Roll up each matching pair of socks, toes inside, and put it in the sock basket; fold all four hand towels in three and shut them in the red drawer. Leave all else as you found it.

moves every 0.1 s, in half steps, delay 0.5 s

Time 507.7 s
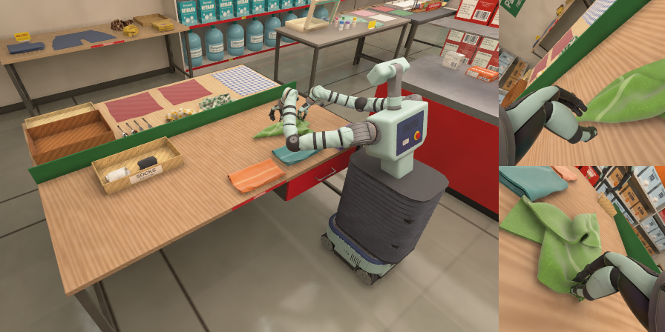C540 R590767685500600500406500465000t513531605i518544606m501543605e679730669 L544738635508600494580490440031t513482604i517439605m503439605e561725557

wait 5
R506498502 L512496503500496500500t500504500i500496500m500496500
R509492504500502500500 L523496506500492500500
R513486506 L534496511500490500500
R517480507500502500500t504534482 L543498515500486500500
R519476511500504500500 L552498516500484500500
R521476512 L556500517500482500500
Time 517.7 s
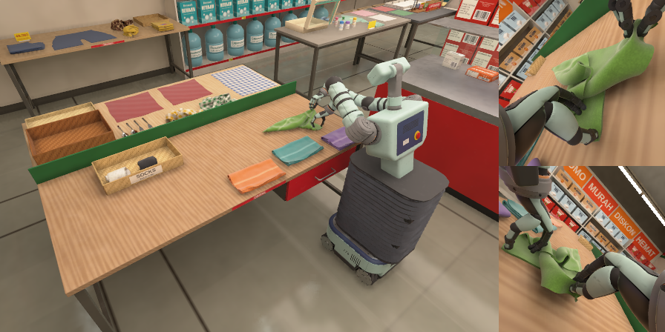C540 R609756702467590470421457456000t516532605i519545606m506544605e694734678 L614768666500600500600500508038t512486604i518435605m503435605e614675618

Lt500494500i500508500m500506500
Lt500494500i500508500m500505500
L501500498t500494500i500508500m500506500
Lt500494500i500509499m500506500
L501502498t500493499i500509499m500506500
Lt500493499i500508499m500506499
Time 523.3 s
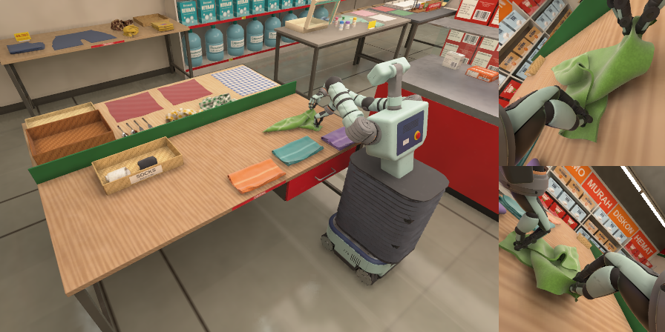C540 R608755702466590473419457459000t516532605i519545606m506544605e694735678 L614768666500600500600500508000t511458602i517465603m502461603e614675618

R484494506508518498500
R481492507508516498500
R480492508508516498500
R481494507508518498500
R483494508508518498500
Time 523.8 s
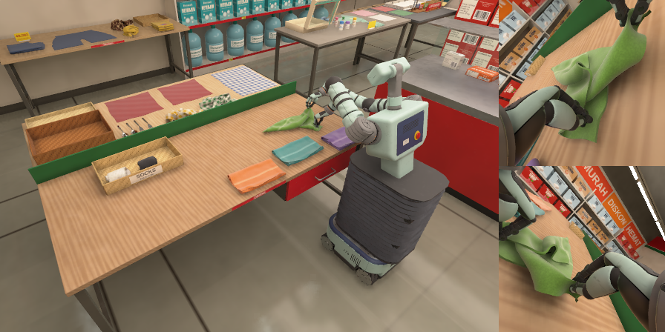C540 R604755705463592485414460469000t515532605i519544606m506544606e695736678 L614768666500600500600500508000t511458602i517465603m502461603e614675618

R483494508506516499500
R482494505506514499500
R486496503506510499500
R491494503504506501500
R497496501503504499500 L501502498
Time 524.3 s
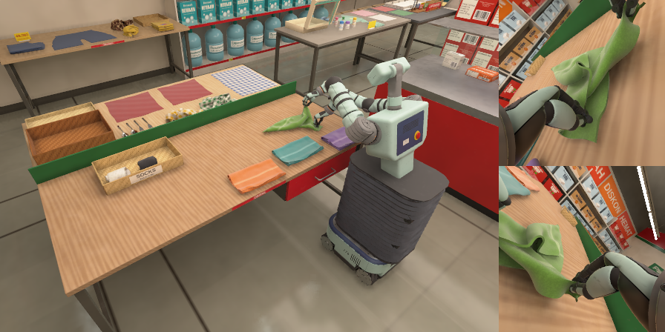C540 R598754708464593497409464481000t515532605i519544606m506544606e694736677 L614768666500600500600500508000t511458602i517466603m502461603e614675618

R499496497
hold
hold
hold
hold
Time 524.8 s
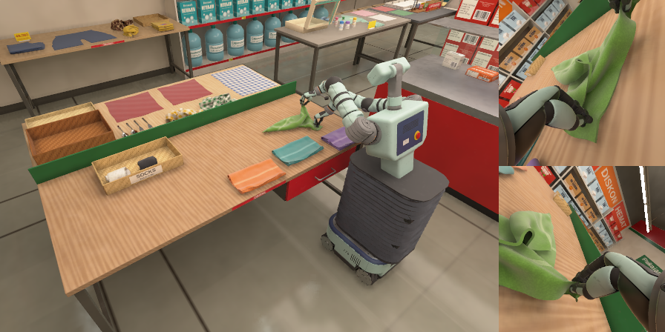C540 R594753711465593506407465489000t515532605i519544606m506544606e692735677 L614768666500600500600500508000t511458602i517466602m502461603e614675618

R501498498
hold
R501498498
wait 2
R501498496 L501500498
R503500492 L502496497
R506500492 L504492498500502500500
R507500490 L504488498
R509500487 L503484499500502500500
R509500487 L503482499500504500500
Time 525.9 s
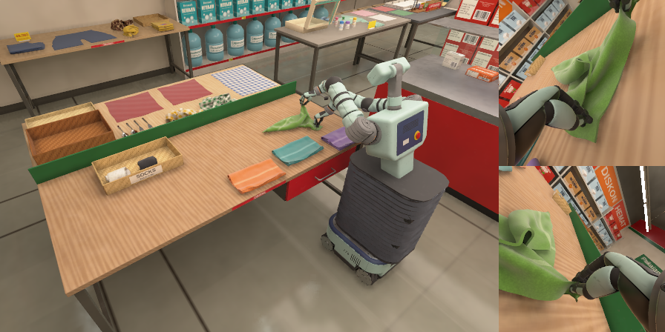C540 R594753711465593506407466490000t515532605i519544606m506544606e692735677 L614768666500600500600500508000t511458602i517466602m502461603e614675618

R507500490 L504486498
R504500493 L502490497
L501494498t503496499i500499501m502501500
R501498496
Lt502497499
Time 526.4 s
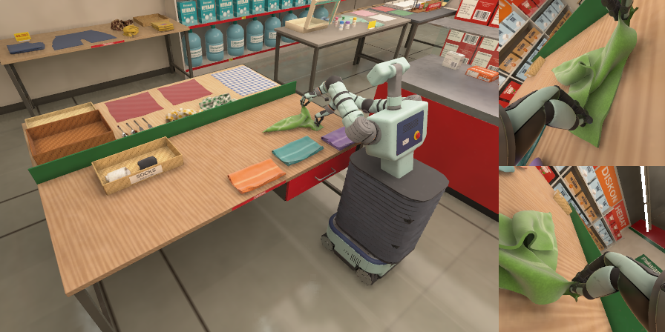C540 R595754709465593507407466490000t515532605i519544606m506544606e695738677 L615766667500600500600500507000t511456602i517466602m502460604e614673617

Lt501500500i500499500m500501500
Lt500502500i501498501m499500500
L501496498500506500500t500507501i502494502m499495501
L501494498500510500500t499519502i503484504m499484503
R502496497 L503490499502516501500t499528501i503474503m499480502
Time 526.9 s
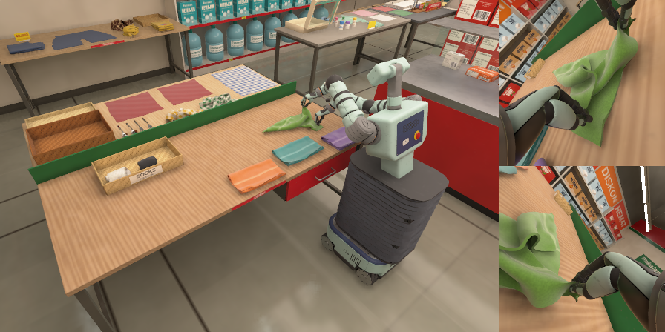C540 R596755708465593506407466490000t515532605i519544606m506544606e696739677 L615764667500600500600500506000t511458602i518463604m503459605e614672617

R503498495501500498500 L504490501500522500500i502475502m500478501
L504488501501526498500t500517500i501486500m501487499
R502498494 L503488499501528498500t501507500i499492498
R502498494499500497500 L502492501500530500500i498495498
L502494501500530500500
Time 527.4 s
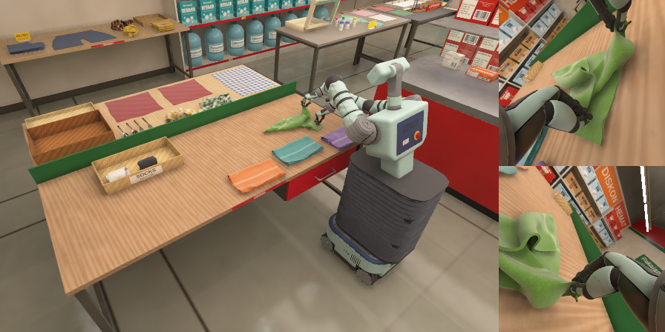C540 R596755708465593506407466490000t515532605i519544606m506544606e696739677 L616764667500600500600500500000t510465603i520456606m502451606e614672616

R502498497 L501494498500530500500i498499499
R503498495501500498500 L499496497500530500500t501500500
L498498499500530500500
R501496496 L500498500500530500500t501500501
R501498496499500497500 L499498502500530500500t501500501i499500500
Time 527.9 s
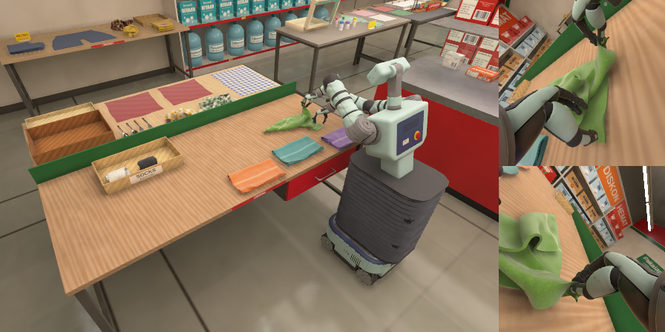C540 R597755707467594506406467490000t515532605i519544606m506544606e696739677 L617762668500600500597500474040t511487604i520435606m503434606e610669614

L497498501501530498500
R503498495 L497498501501528498500
L497500501500528500500
R502496497501502498500 L499500502500528500500
R502496497 L499500502500526500500
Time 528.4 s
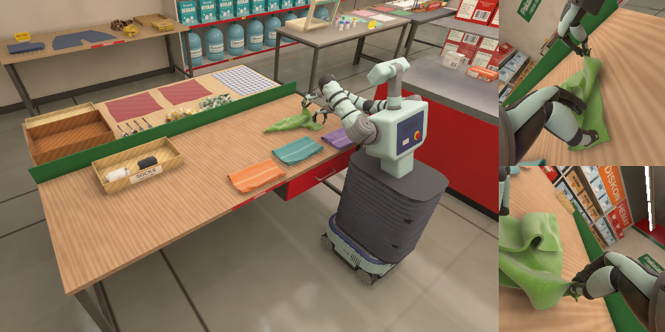C540 R597755707468594507406468490000t515532605i519544606m506544606e696739677 L616762668500600499585500447041t512487604i518434606m503434606e603669611

L497500501500520500500
L498500499501512498500
L499498497501506498500
hold
hold
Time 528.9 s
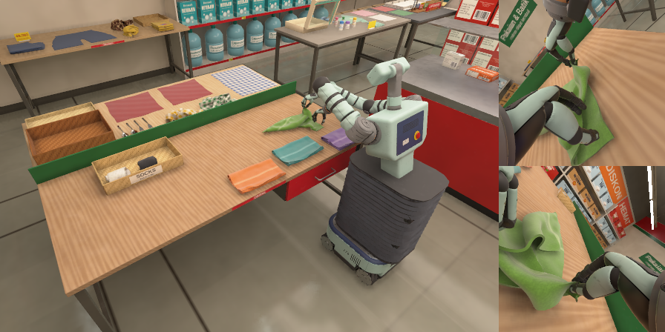C540 R597756707469595507405470490000t515532605i519544606m506544606e696739677 L616762669500600500568500426040t512487605i518434606m503434606e596671607

hold
hold
hold
L503498499
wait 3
R501496498 L504498498t500498500i500502500m501501500
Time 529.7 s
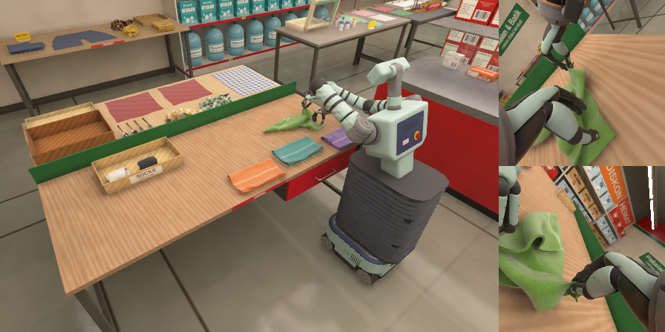C540 R597756706469595507405470490000t515532605i519544606m506544606e696739677 L615763669500600500561500421040t512487605i518434606m503434606e592672605

R500496500 L508500498500502500500
R499494502501500503500 L513502499
R499494504499500504500 L514504497500502500500
R499494504498500506500 L511504498500504500500
R498492506501500506500 L507506497
R498492506501500503500 L501506496502502501500
R499494504 L496504495
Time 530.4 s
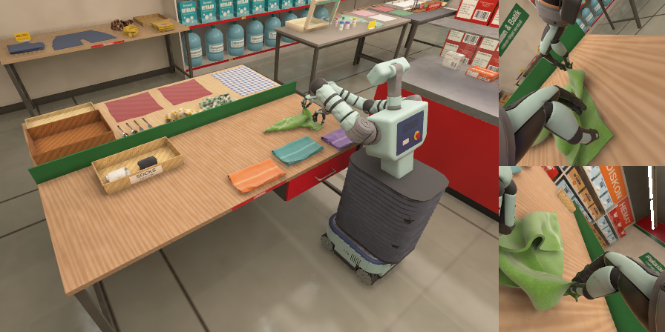C540 R597756707469595507405470490000t515532605i519544606m506544606e696739677 L616763669500600500561500421039t512486605i517436606m504435606e593672606

R499494502 L493502496
R499494502 L493500496
R500494500 L498500496
hold
hold
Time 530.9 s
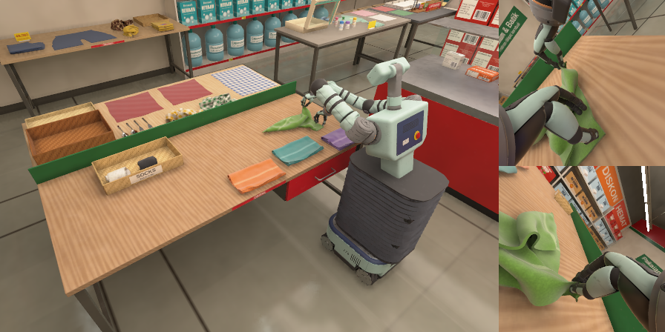C540 R596755709465594506406466490000t515532605i519544606m506544606e696738677 L618765669500600500559500419037t513486605i517436606m504435606e593674607

L499496497
hold
L499500497
L499504497
L501504498
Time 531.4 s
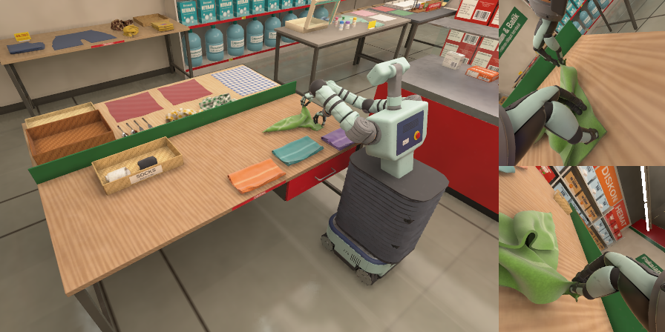C540 R596754710465594506406466490000t515532605i519544606m506544606e695737677 L617766669500600500559500419037t513486605i517436606m504435606e592675607

L501504498
L499504497
L499504497i500499499m499501499
hold
hold
hold
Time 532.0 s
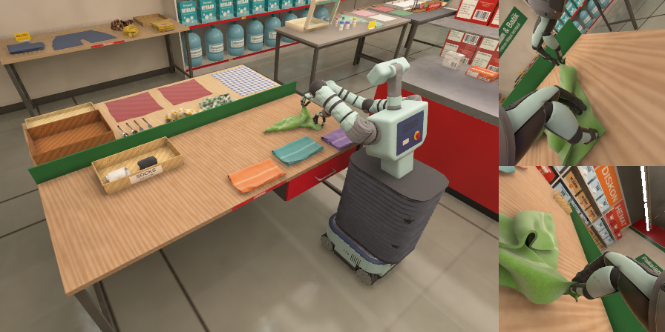C540 R596754710465594506406466490000t515532605i519544606m506544606e695737677 L617767669500600500559500419037t512486605i517436606m504435606e592675607

Lt500497500i500501501m500502501
Lt500495500i500504501m500504501
hold
Lt500495500i500505500m500505500
L501502498t500495500i500506500m500506500
Lt500495500i500507500
Lt500495500i500506500m500505500
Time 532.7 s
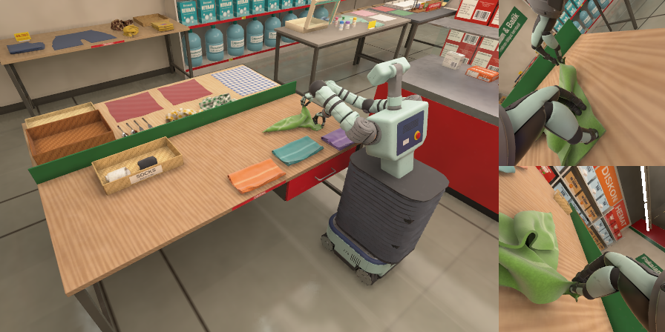C540 R596754710465594506406466490000t515532605i519544606m506544606e695737677 L617768669500600500559500419037t512486605i517436605m503436605e592676607

Lt500494500i500507500m500505500
Lt500494500i500507500m500505500
Lt500494500i500507500m500505500
Lt501493499i500508499m500505500
Lt501493499i500508499m500505500
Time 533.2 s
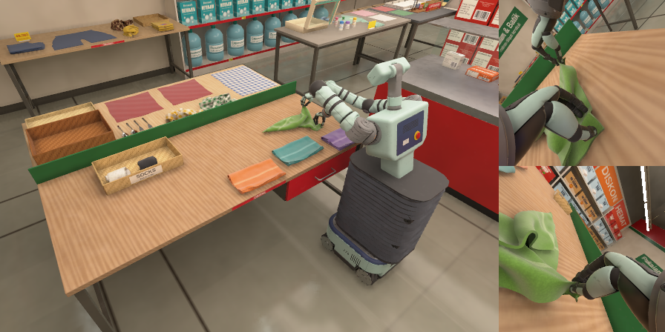C540 R596754710465594506406466490000t515532605i519544606m506544606e695737677 L617767669500600500559500419026t512481605i517443606m503443605e592676607

Lt501493499i500507499m500505500
Lt500495500i500506499m500505500
Lt500495500i500506499m500505500
Lt500499500i500503499m500505500
Li500502499m500506499
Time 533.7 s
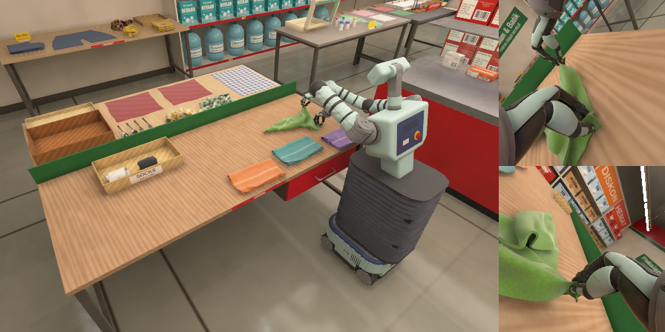C540 R596754710465594506406466490000t515532605i519544606m506544606e695737677 L617767669500600500559500419011t512474605i517452606m503449605e592676607

Lm500506499
Lt501490498i500506498m501503499
Lt502478492i499513494m501505496
Lt504467485i497520490m501509494
Lt505464481i497523487m501511493
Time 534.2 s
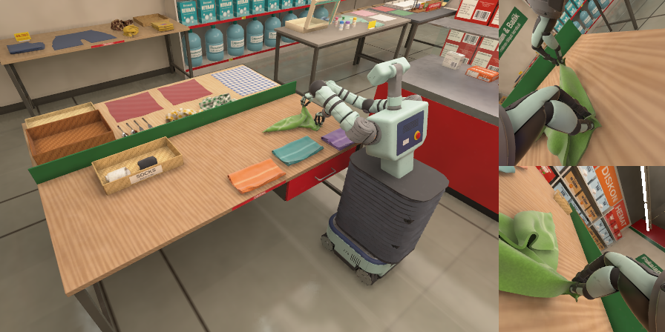C540 R596754710465594506406466490000t515532605i519544606m506544606e695737677 L617767669500600500559501419003t513471605i518457606m503455606e592676607

Lt505466482m501511494
L499502497
hold
L500504500
hold
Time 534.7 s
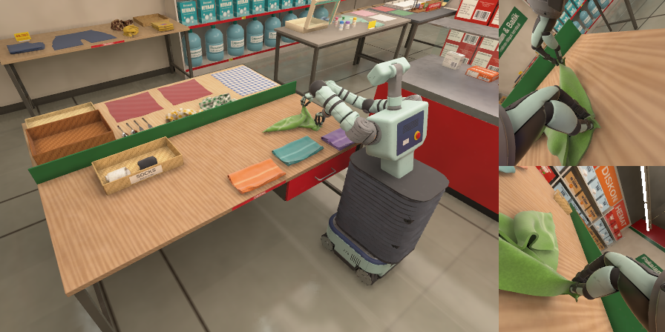C540 R596754710465594506406466490000t515532605i519544606m506544606e695737677 L617767669500600500559500419000t512470605i517458605m502458605e592676607

L500502500
hold
L499504502
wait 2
L497502501
hold
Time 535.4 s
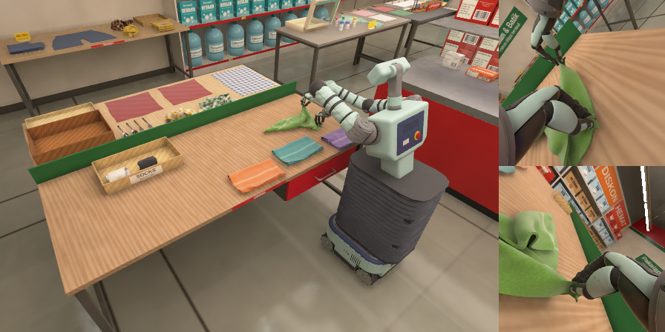C540 R596754709465594506406466490000t515532605i519544606m506544606e695737677 L617768669500600500559500419000t513470605i518459605m505458605e592676607

hold
hold
hold
L500502500
hold
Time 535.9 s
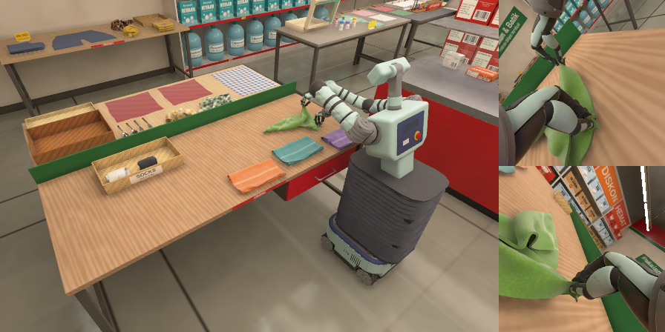C540 R596754710465594506406466490000t515532605i519544606m506544606e695737677 L616768669500600500559500419000t513470605i518459605m505458605e592676607

hold
R504494501500504500500 L498492499500502500500
R508490503501506498500 L496480499500504500500
R511484505499510497500 L496466499500508500500
R514476505501514496500 L494452498500510500500
R518472505501516496500 L491444499500510500500
R523468508499518494500 L488442499500512500500
R527466511496520495500 L486442500502516501500
R532464510496522495500 L484442499502518501500
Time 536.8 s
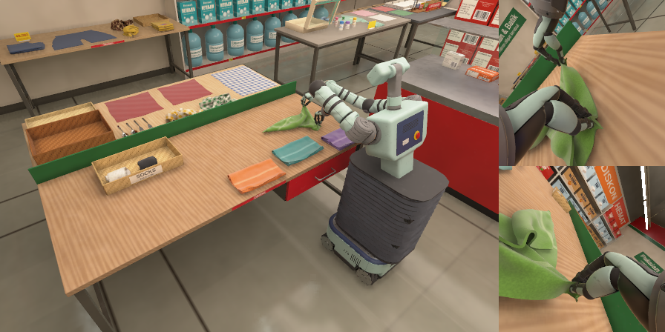C540 R597753711466594507406467493000t515532605i519544606m506544606e696738677 L616765670500600500557500418000t513470605i518459605m505458605e591675606

R539460507493524496500 L479442498502518501500
R544456506493524496500 L477442499501520503500
R545454504493524496500 L477444499502520504500e483482464
R545452501493522496500 L477444499503518502500
R543450498493522496500 L475444498502518501500
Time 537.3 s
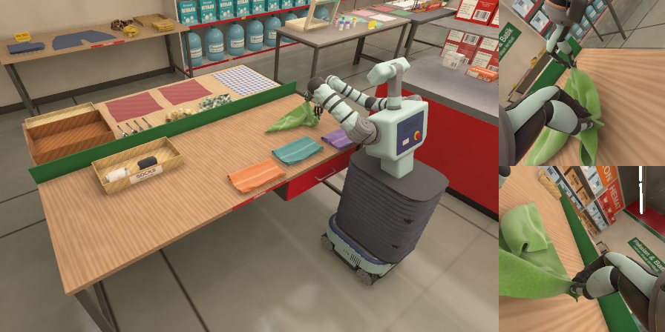C540 R603746714472595511405471510000t515532605i519544606m507545606e700736680 L612750670500600501546501411000t513469605i518459605m505458605e587667598

R539450495493524496500 L477444499502518501500
R534450492495522497500 L478442500503518502500
R528450487495522497500 L480442501502518504500
R523448484497520498500 L483442500502514504500
R521448483498518499500 L483442500504512505500
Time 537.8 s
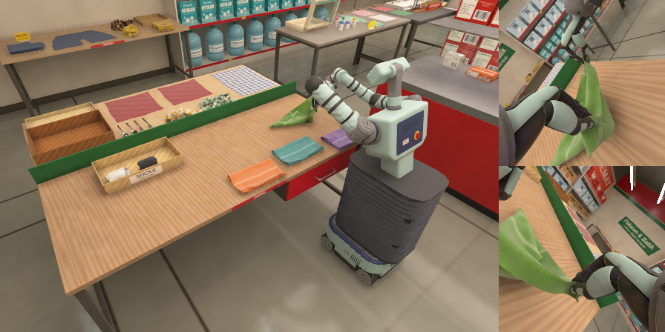C540 R615734715479597511409476533000t514531605i519544606m507545606e707732685 L606735670498600503529503404000t513469605i518459605m505459605e582662587

R520446485500520500500 L484442499506512506500
R518446483500520500500 L484442499506512506500
R520444482500518500500 L484442499504512505500
R518444481498518499500 L484440502504512505500
R518444481498518499500 L486440503506510506500
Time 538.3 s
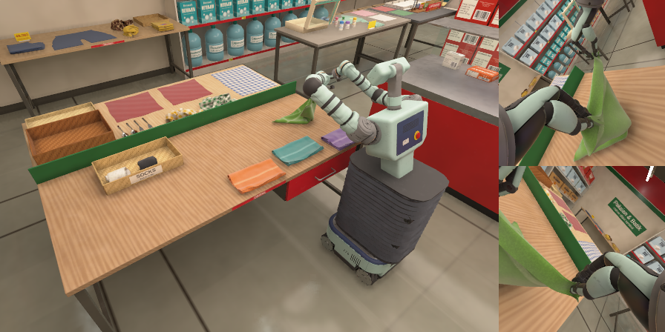C540 R623721713483598511417480552000t514531605i519544606m507545606e710725688 L600720671496600506513506401000t513469605i518459605m505459605e578660578

R520442482500518500500 L487442501507510504500e502494494
R517446482500518500500 L488446499505510503500
R516450484501516498500 L490450500504510505500
R513460487501512498500 L491462499504508505500
R508472491500508500500 L494472498502504504500
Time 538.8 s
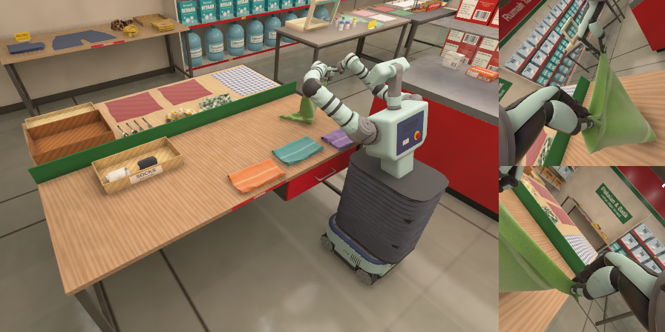C540 R628706708485598513428480566000t513531605i519544606m507545606e710715690 L595704672491599511501511401000t513469605i518459605m505459605e576659573

R505484496500504500500 L497484498
hold
L499498497500500500500
hold
hold
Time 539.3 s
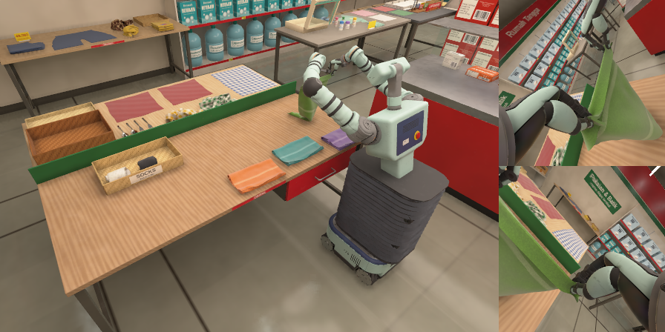C540 R631694705487598516438480576001t513531605i519544606m507545606e709703691 L592692672489598516492515401000t514469605i518459605m505458605e577657571

hold
hold
hold
hold
hold
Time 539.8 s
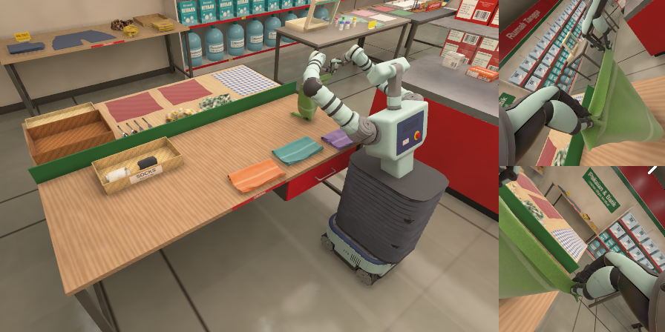C540 R631693704487598516439480577001t513531605i519544606m507545606e708701691 L592690673489598516491515402000t514469605i518459605m505458605e577657571

hold
R504486498 L498490499502498501500
R504474498502500501500 L498476499503498502500
R503462499505500503500 L499462497504500505500
R503454499507502504500 L498454499504500505500
R503444499507502504500 L500444500507500504500
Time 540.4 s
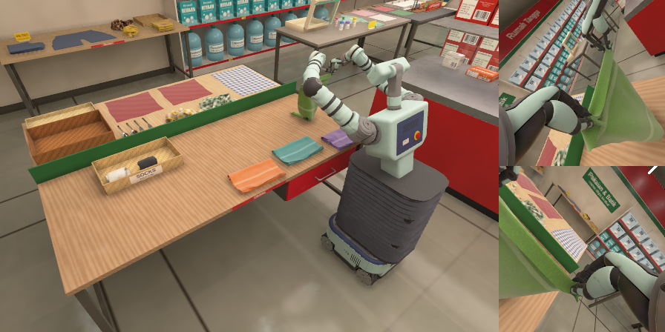C540 R631693704487598516439480577001t513531605i519544606m507545606e708701691 L592690673489598516491515402000t514469605i518459605m505458605e577657571

R501438498507502504500e481474492 L497438501507498504500
R501436498508502506500 L497438501507498504500e517484507
R501436498508500506500 L499436502507500507500
R501436498508500506500 L500434500507500507500
R501436498508502506500 L500436500508498506500
